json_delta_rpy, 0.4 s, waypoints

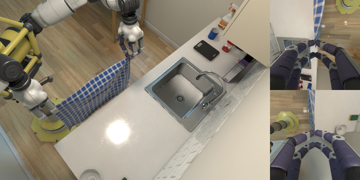R 497 -222 1280, 15 -8 -99, 85 -50 17, 0, tips 30 -12 235, 29 12 236, -29 9 235, -29 -9 235. L 803 301 1280, 15 -9 -98, -85 50 -18, 0, tips 30 13 235, 29 -11 236, -29 -8 235, -29 10 235. Camera 961 -421 2160, -6 47 -88, 96 28 8

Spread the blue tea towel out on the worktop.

{"right": {"position": {"x": 19.3, "y": -11.1, "z": -12.8}, "rotation": {"roll": -0.6, "pitch": -1.4, "yaw": 0.0}, "thumb": {"thumb_x": -0.2, "thumb_y": 39.5, "thumb_z": -22.7}, "index": {"index_x": 0.0, "index_y": -56.9, "index_z": -36.8}, "middle": {"middle_x": 0.0, "middle_y": -53.6, "middle_z": -35.8}, "ring": {"ring_x": 0.0, "ring_y": 53.5, "ring_z": -35.5}}, "left": {"position": {"x": 19.3, "y": -11.1, "z": -13.1}, "rotation": {"roll": -0.4, "pitch": -1.3, "yaw": 0.0}, "thumb": {"thumb_x": -0.2, "thumb_y": -39.8, "thumb_z": -23.8}, "index": {"index_x": 0.0, "index_y": 55.8, "index_z": -36.6}, "middle": {"middle_x": 0.0, "middle_y": 54.1, "middle_z": -36.4}, "ring": {"ring_x": 0.0, "ring_y": -52.0, "ring_z": -35.0}}}
